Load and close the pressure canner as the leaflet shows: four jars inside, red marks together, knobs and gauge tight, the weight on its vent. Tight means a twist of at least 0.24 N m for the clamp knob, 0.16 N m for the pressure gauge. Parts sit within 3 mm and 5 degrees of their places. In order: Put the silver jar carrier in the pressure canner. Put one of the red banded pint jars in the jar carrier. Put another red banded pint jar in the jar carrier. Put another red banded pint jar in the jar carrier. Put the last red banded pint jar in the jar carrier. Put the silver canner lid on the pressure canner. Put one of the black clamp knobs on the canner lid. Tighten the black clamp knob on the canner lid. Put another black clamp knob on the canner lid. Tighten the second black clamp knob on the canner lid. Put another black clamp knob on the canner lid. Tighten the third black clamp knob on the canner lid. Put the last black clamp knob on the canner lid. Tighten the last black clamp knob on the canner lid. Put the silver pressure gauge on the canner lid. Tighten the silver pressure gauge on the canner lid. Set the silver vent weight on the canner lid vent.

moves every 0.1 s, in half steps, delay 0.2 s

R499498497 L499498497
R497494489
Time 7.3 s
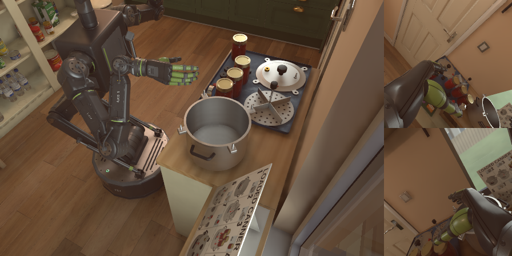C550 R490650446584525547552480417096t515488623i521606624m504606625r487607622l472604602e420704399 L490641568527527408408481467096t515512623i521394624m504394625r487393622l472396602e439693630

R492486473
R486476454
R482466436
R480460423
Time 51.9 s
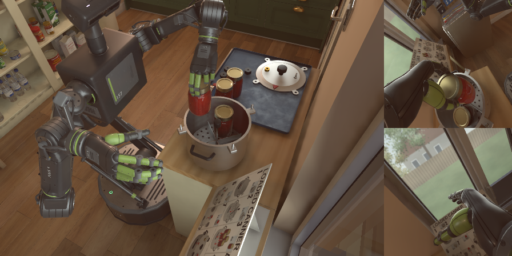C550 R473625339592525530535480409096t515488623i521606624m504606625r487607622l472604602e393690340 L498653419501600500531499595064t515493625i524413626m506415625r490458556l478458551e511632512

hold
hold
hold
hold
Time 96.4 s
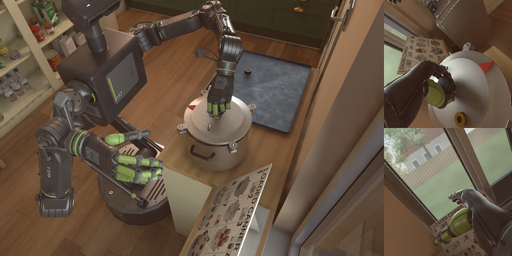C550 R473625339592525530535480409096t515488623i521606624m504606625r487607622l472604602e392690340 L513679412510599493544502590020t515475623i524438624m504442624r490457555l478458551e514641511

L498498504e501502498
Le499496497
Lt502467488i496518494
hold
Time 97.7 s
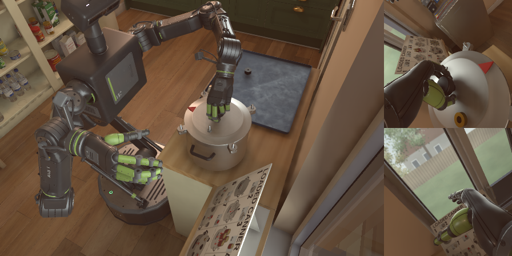C550 R473625339592525530535480409096t515488623i521606624m504606625r487607622l472604602e392690340 L513681412510599493544502590039t514483623i524428625m504430625r490458557l478459552e515641512

Lt501511498i499498500m502499500
Lr500500502l500500502
Lt500502500r500500502
Lt499494501r500500503l501501504
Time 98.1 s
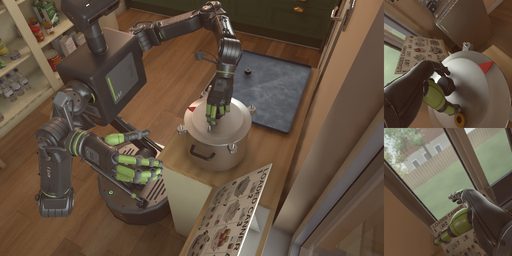C550 R473625339592525530535480409096t515488623i521606624m504606625r487607622l472604602e392690340 L513681412510599493544502590077t515504623i524412625m506412625r490460563l478460556e515641512

L500490504t499492501
L501476503
L497458501t500494501i500503500m500502500
L497442501t501482500i500509500m500509499r500500498l500500498
L499438502t500497500i500501500m500501500r501500500l500500499
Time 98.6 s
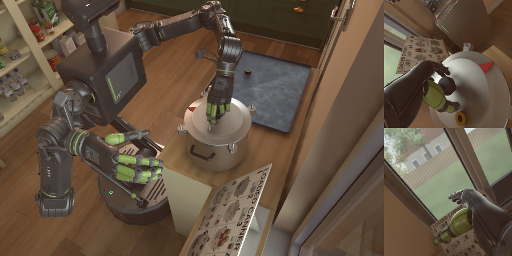C550 R473625339592525530535480409096t515488623i521606624m504606625r487607622l472604602e392690340 L513679412510599493544502590070t515497624i524412625m507412625r490460566l479461560e514641511

L499448502t500502500i500497500m500497501r500500501l500500501e490476493
L498466504m500495501r500500501l500500501e491480495
hold
hold
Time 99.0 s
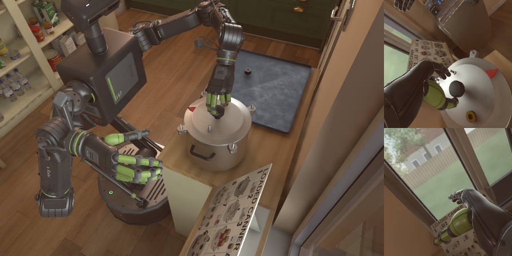C550 R473625339592525530535480409096t515488623i521606624m504606625r487607622l472604602e392690340 L513667412510599493544502590060t515490625i524415625m507415625r491460566l479461559e513636510

L501498503
hold
Lt500501500i500498501m500501500
Lt500505500i498493501m499515494
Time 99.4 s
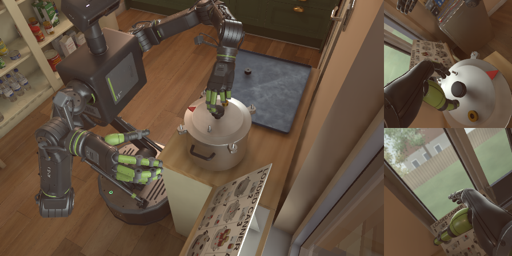C550 R473625339592525530535480409096t515488623i521606624m504606625r487607622l472604602e392690340 L513666412510599493544502590066t515494625i524413625m507413625r490460566l479461560e512635510

Lt500512500i495488500m498531480
Lt500516499i494486498m499539459
Lt500513498i494489497m501527458
Li496494498
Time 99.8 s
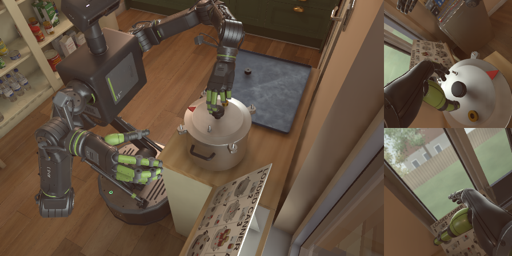C550 R473625339592525530535480409096t515488623i521606624m504606625r487607622l472604602e392690340 L513666412510599493544502590066t515497625i523408626m506423622r490460566l479461560e512635509

Lm501502489
Lm500500496
hold
hold
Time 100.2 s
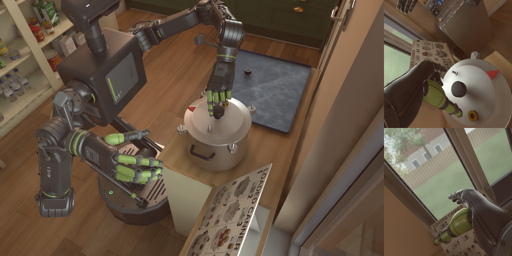C550 R473625339592525530535480409096t515488623i521606624m504606625r487607622l472604602e392690340 L513666412510599493544502590072t515512623i515394623m506457576r490460566l479461560e512635509

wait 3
L503482511t500490501i500510502
L507470524498500499500t500484501i500518502
L520482556489496499500t500485501i500516501
L531506585481494497500t500488500i500512500e506530603
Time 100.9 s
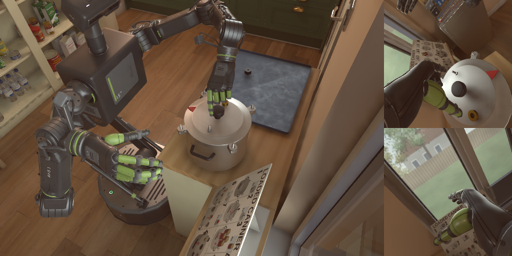C550 R473625339592525530535480409096t515488623i521606624m504606625r487607622l472604602e392690340 L513666412510599493544501590071t515512623i515395624m506456574r490460566l479461560e512635510

L536524597475490496500t500487500i500511500e499544624
L534532593471486495500t500494500i500505500e487556629
L532534588469484494500t501483499i501515499m500500498r500500498l500500498e473560624
L529536584469482490500t500497500i500504500m501500500r499500500l501500500
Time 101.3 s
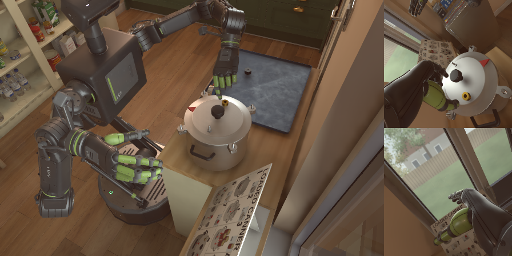C550 R473625339592525530535480409096t515488623i521606624m504606625r487607622l472604602e392689340 L520665427513597481540512591040t515491624i515416626m506456574r490460566l479461560e512640530

L529538584472480489500t500498500m500500501r500500501
L530540587472478489500m500500501r500500501l500500501
L531542590478478490500
L533546595485476490500
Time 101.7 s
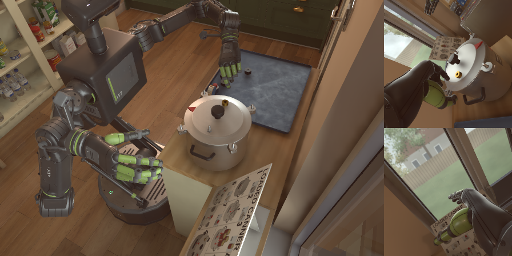C550 R473625339592525530535480409096t515488623i521606624m504606625r487607622l472604602e392690340 L527672445523589461529532590027t515482624i515424625m506456574r490460566l479461559e504653556

L535546594492474493500
L535546594498474499500
L535544592504476502500
L536542590508476507500
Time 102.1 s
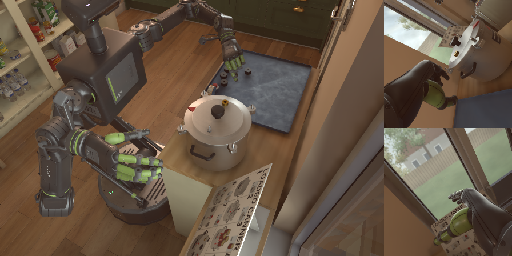C550 R473625339592525530536480409096t515488623i521606624m504606625r487607622l472604602e392690340 L535682464536582455515542589029t515483624i515423626m506456574r490460566l478461560e489662574

L537540584515476515500
L535536578518476521500
L533532570518478526500
L531530565520480527500
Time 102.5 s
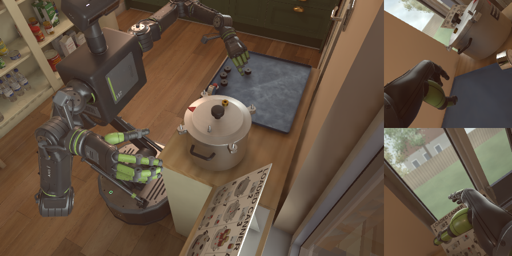C550 R473625339592525530535480409096t515488623i521606624m504606625r487607622l472604602e392690340 L544691484539586467496537593029t515483624i515423626m506456574r490460566l478461560e479664581

L530528562519482528500
L530528562518484530500
L532532567518486530500
L533534570516486529500
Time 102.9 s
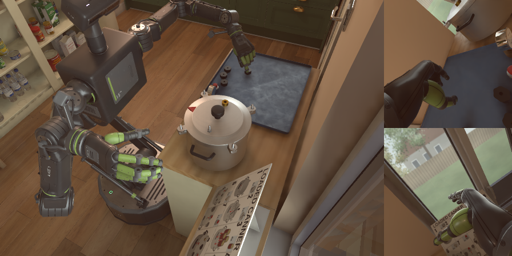C550 R473625339592525530535480409096t515488623i521606624m504606625r487607622l472604602e392690340 L550698497527595483478523595029t515483624i515423626m506456574r490460566l478461560e479664581

L531532569513490523500
L527528564510494515500e515496490
L520520547505496507500e508496493
L513512527503498504500e504498497
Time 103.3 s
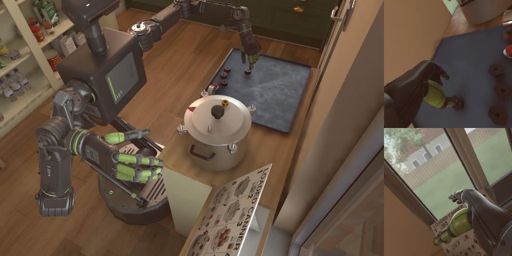C550 R473625339592525530535480409096t515488623i521606624m504606625r487607622l472604602e392690340 L557707514505600497464504593029t515483624i515423626m506456574r490460566l478461560e484664578

L502506513e501502498
Le499500502
hold
hold
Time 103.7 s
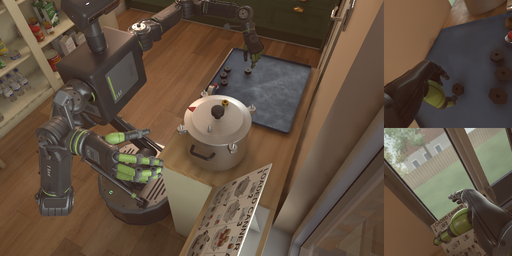C550 R473625339592525530535480409096t515488623i521606624m504606625r487607622l472604602e392690340 L561710522500600500463500593029t515483624i515423626m506456574r490460566l478461560e485664577

hold
hold
L501496498
L502496496
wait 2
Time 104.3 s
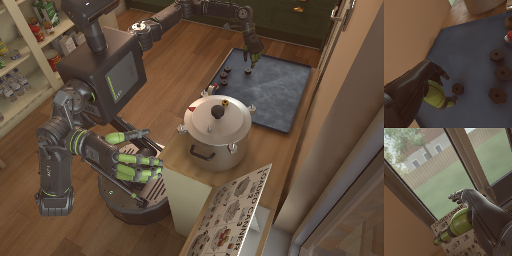C550 R473625339592525530535480409096t515488623i521606624m504606625r487607622l472604602e392690340 L561710522500600500463500593029t515483624i515423626m506456574r490460566l478461560e485664577

L498498499
hold
L498508499
L498528499
L496540498500502500500
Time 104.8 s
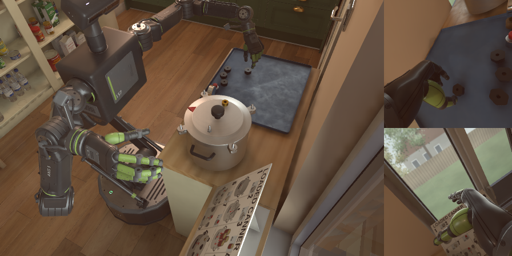C550 R473625339592525530535480409096t515488623i521606624m504606625r487607622l472604602e392690340 L561710521501600500463500593029t515483624i515423626m506456574r490460566l478461560e486664576

L498542499
L500534500
L497524501
L498512499
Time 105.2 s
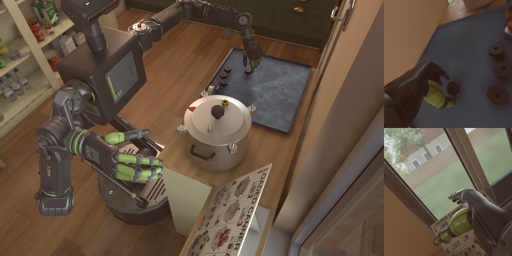C550 R473625339592525530535480409096t515488623i521606624m504606625r487607622l472604602e392690340 L561719521500600500463500593029t515483624i515423626m506456574r490460566l478461560e486665576

hold
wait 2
Lt500494500i500505500
hold
Lt500494500i500505500
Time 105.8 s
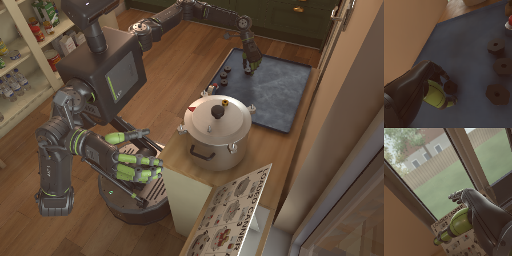C550 R473625339592525530535480409096t515488623i521606624m504606625r487607622l472604602e392690340 L561722521500600500463500593029t515483624i515423626m506456574r490460566l478461560e486665576

Lt500495500i500505500
Lt500496500i500505500
Lt500498499i500503499
Lt501491498i501509498m500500498r500500498l500500498
Lt501485496i502515496m500500497r500500497l501500497
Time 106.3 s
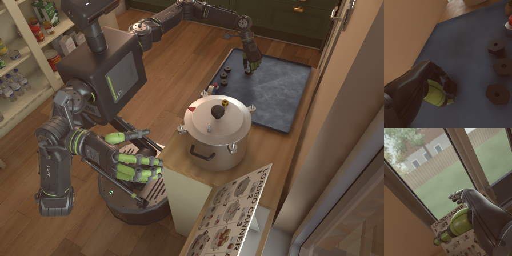C550 R473625339592525530535480409096t515488623i521606624m504606625r487607622l472604602e392690340 L561721521500600500463500593019t515477625i515429626m506456574r490460566l478461560e486665576

L497488501t501483496i502516496m500500497r500500497
L496476498t501483496i502517496m500500497r500500497l501499497
L485464481500496500500m500500497r500500497
L469456460500492500500t501486497i501514497m500500497r500500497l500500498
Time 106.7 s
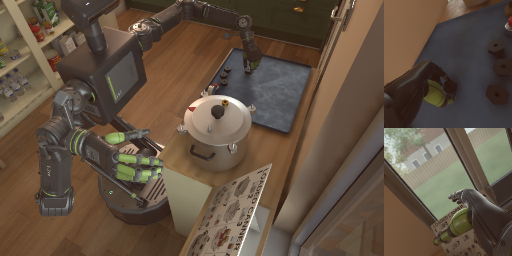C550 R473625339592525530535480409096t515488623i521606624m504606625r487607622l472604602e392690340 L561720521500600500463500593018t515476624i516430625m506456571r490460563l479461557e486665576

L458450443500484500500t501491498i500509498m500500497r500500497l500500498
L454448434500474500500t501492498i500508498m500500497l500500498
L455456439500466500500t501490498i501510498m500500497r500499497l500499498
L462462445500464500500t501487497i502512497m500500497l500499498
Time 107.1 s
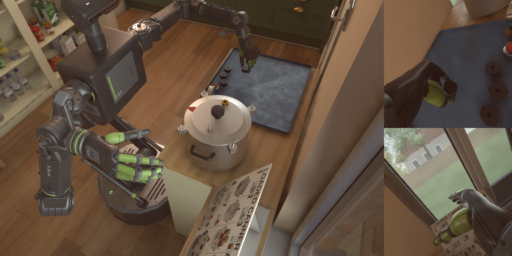C550 R473625339592525530535480409096t515488623i521606624m504606625r487607622l472604602e392690340 L554711512501600500455500589018t515476624i515430625m506456567r490460559l479460554e483664578

L465466451499464502500t501486497i502513497
L467466452497462501500t501484496i502515496m500499498r500499499l500499499
L467468452497462501500t501482496i502516496
L465468451500464500500t502483496r499499499
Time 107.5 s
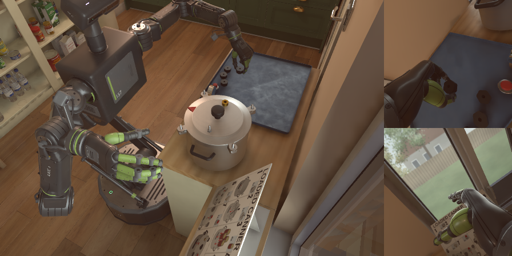C550 R473625339592525530535480409096t515488623i521606624m504606625r487607622l472604602e392690340 L545703501500600501433500574018t515476624i515431625m506456564r490459557l478459552e482663579

L465468451500464500500r499499499
L465468451499462502500e540486467
L465468451499462502500e545480459
L467466452500464500500
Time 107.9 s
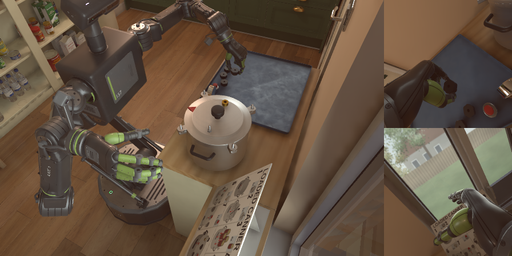C550 R473625339592525530535480409096t515488623i521606624m504606625r487607622l472604602e392690340 L538696491501600500415501553018t515476624i515431625m506455563r490458556l478458551e487662575

L466468454502464501500
L465468451502464501500
L465468451500462500500
L464468453499462502500
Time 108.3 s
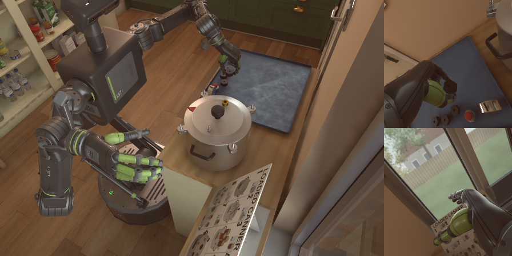C550 R473625339592525530535480409096t515488623i521606624m504606625r487607622l472604602e392690340 L531690482501600501405500531018t515476624i515431625m506455563r490458556l478458551e498658565

L464468453499464502500e539450416
L464468453500464500500e527430417
L464466453500464500500e514420415
L464468453499464502500e503418415
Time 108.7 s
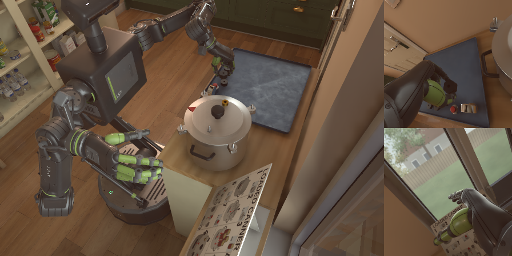C550 R473625339592525530535480409096t515488623i521606624m504606625r487607622l472604602e392690340 L523683470500600501400500500018t515476624i515431625m506455563r490458556l478458551e508650548

L464468453499464502500e494420415
L461468449500464500500e484418412
L455466441500466500500e469412406
L449466434500470500500e454410405
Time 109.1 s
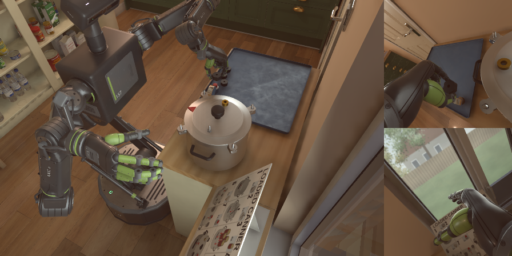C550 R473625339592525530535480409096t515488623i521606624m504606625r487607622l472604602e392690340 L515677460500600501404501472018t515476624i515431625m506455563r490458556l478458551e510633530

L455478441500480500500e454428418
L463494455499490502500e464454440
L481508476499496502500e478478465
L493514492e489490483
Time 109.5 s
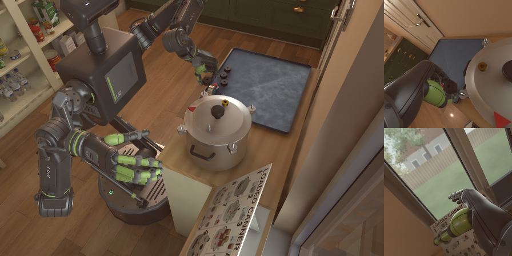C550 R473625339592525530535481408096t515488623i521606624m504606625r487607622l472604602e392690340 L505672447501600503411502455018t515476624i515431625m506455563r490458556l478458551e501615510

L497510501t500486497i502514497r500499500e497496494
Lt500491498i502509498
Lt500493499i502507499
hold
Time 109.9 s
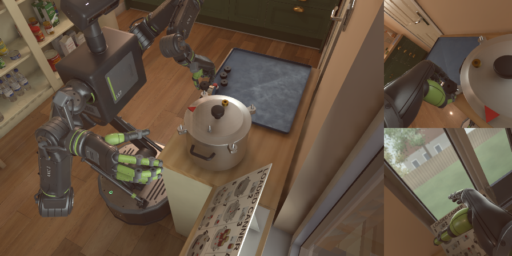C550 R473625339592525530535480409096t515488623i521606624m504606625r487607622l472604602e392689340 L503674445500600502412501453018t515476624i515430625m506455563r490458556l478458551e498611506

Li500508498
Lm500500501
L500500504
hold
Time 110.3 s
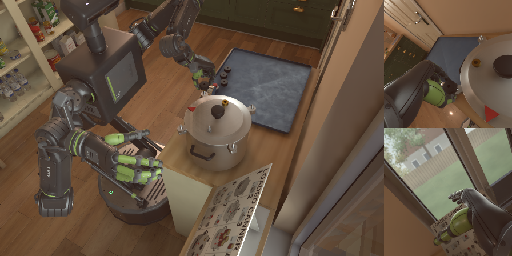C550 R473625339592525530535480409096t515488623i521606624m504606625r487607622l472604602e392690340 L503674445500600502411501454019t514477624i515430625m506455563r490457556l478458551e498612506

L500498504
L500498504
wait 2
L499500502
L498504504e493494496
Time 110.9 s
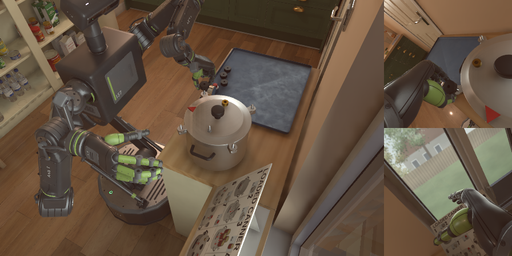C550 R473625339592525530535480409096t515488623i521606624m504606625r487607622l472604602e392690340 L503674445500600502411501454019t514477624i515430625m506455564r490457556l478458551e498612506

L498508504e487488495
L496506503e487486495
L498506504e491492495
L498508504501498498500
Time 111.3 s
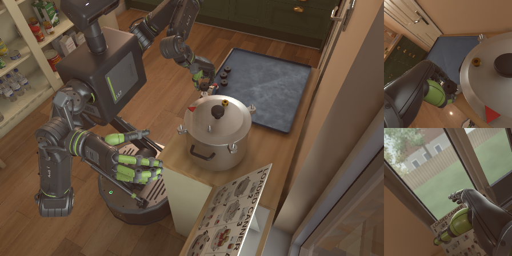C550 R473625339592525530535480409096t515488623i521606624m504606625r487607622l472604602e392690340 L503676445500600502411501454019t514477624i515430625m506455564r490457556l478458551e497610506

L501508503
L499506502
L499508502
L498508504
